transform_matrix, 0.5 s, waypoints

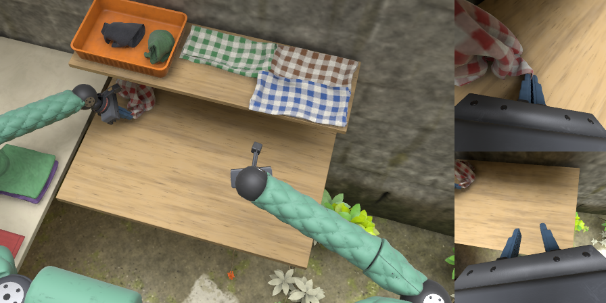R 627 -207 331, 53 13 -84, 33 -94 6, 40. L 859 309 45, 30 -52 -80, -87 -49 0, 2. Base. Camera -19 -317 1705, 45 13 -89, 28 -96 1
right matrix: 0.782 0.331 0.528 0.627 0.311 -0.942 0.129 -0.207 0.540 0.063 -0.840 0.331; gripper: 0.040
left matrix: 0.391 -0.872 0.296 0.859 -0.696 -0.490 -0.524 0.309 0.602 -0.001 -0.799 0.045; gripper: 0.002
base: 0.000 0.000 0.000

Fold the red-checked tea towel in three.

right matrix: 0.783 0.331 0.527 0.627 0.311 -0.942 0.129 -0.207 0.539 0.063 -0.840 0.331
left matrix: 0.504 -0.830 0.239 0.756 -0.746 -0.558 -0.363 0.267 0.434 0.005 -0.901 0.082; gripper: 0.001
